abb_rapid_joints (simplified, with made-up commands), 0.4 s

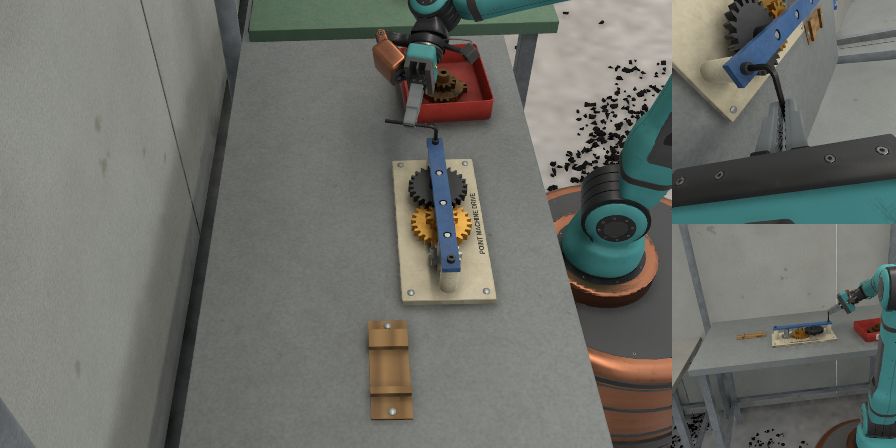R joints 5 -16 125 62 77 -16, 504 152 117, 13 85 -51, 7 51 86, 5. Camera 469 1198 971, 11 -67 -73, -99 -13 -4
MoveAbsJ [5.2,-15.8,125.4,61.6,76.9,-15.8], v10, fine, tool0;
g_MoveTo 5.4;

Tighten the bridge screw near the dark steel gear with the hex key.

MoveAbsJ [5.4,-21.3,129.3,63.3,65.1,-7.2], v60, fine, tool0;
g_MoveTo 0.0;
